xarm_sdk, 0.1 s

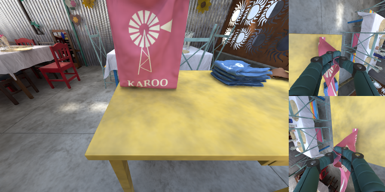R 597 -122 1184, 54 2 -84, -84 0 -54, 0, tips 0 -5 145, 12 2 147, -12 1 147. L 597 111 1177, 53 1 -85, 85 -1 53, 0, tips 0 2 144, 12 2 145, -12 -4 147. Base. Head 0 35. Camera 196 0 1059, 82 0 -57, 0 -100 0
right.set_servo_cartesian([597.3, -121.6, 1183.7, -147.2, 1.0, -89.3])
right.set_gripper_position(0)
right.move_thumb(0.0, -5.0, 145.1)
right.move_index(11.5, 1.6, 146.7)
right.move_middle(-11.5, 0.7, 146.7)
left.set_servo_cartesian([597.1, 111.0, 1176.8, 148.0, -0.6, 89.9])
left.set_gripper_position(0)
left.move_thumb(0.0, 1.8, 144.0)
left.move_index(11.5, 2.0, 144.6)
left.move_middle(-11.5, -4.4, 147.4)
base.move(0.0, 0.0, 0.0)
head.move(0.0, 35.0)

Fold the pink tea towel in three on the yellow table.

right.set_servo_cartesian([579.1, -121.6, 1168.5, -148.7, 1.0, -89.3])
right.move_thumb(0.0, 18.9, 130.2)
right.move_index(11.5, -18.9, 135.2)
right.move_middle(-11.5, -19.3, 134.9)
left.set_servo_cartesian([577.8, 112.0, 1161.6, 149.5, -0.6, 89.9])
left.move_thumb(0.0, -20.3, 130.2)
left.move_index(11.5, 17.4, 135.6)
left.move_middle(-11.5, 17.4, 135.7)
base.move(-0.1, 0.0, 0.0)
